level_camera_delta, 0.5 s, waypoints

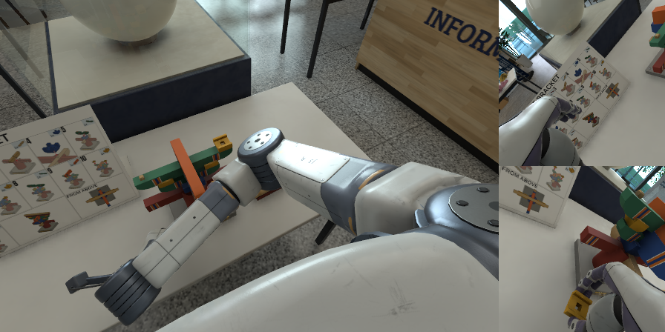R -204 615 167, -1 100 0, -3 0 100, 31, tips 15 24 124, 23 70 125, 6 70 125, -10 41 58, -21 40 53. L -488 392 98, 0 100 0, 15 0 -99, 96, tips 15 12 123, 21 -106 124, 4 -106 125, -13 -107 122, -28 -104 102. Base. Camera 1436, 0 82 58, 100 0 0

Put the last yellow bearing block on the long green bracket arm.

R492381526500477500485t501516496i500493499m500493497r499502498l500501499 L500500500 B500500500
